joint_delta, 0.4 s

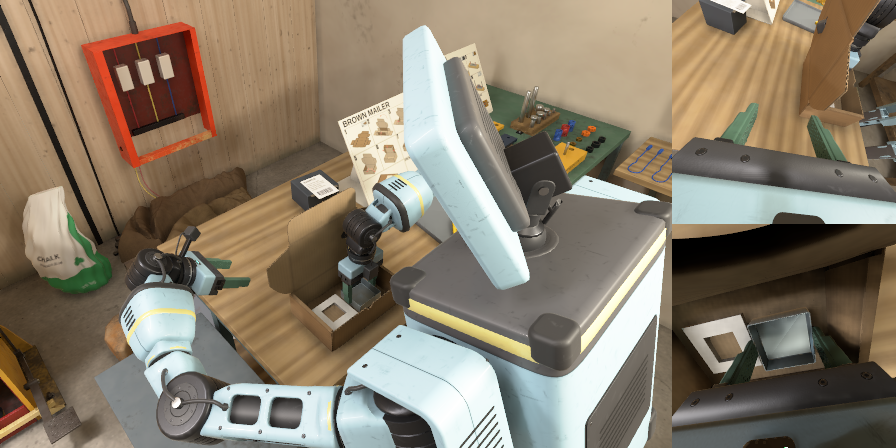R joints 104 22 -105 101 -97 74 -98, 439 -65 879, 0 1 -100, -3 -100 -1, 74. L joints 84 37 -54 63 -64 82 -72, 593 192 1013, -4 -82 -57, -100 3 4, 70. Torso joints 466. Base. Camera -104 518 1760, 57 -52 -64, -69 -73 -1

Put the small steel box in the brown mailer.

R500500500500500500500514
